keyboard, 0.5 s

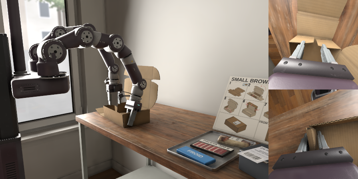R -43 384 1207, -30 92 -24, -51 5 86, 29. L -137 323 1455, -1 100 0, 87 1 49, 56. Base. Camera 411, 0 16 99, 100 3 0

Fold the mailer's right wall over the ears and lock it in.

R> a1 r8 w3 i2 j1 L> z2
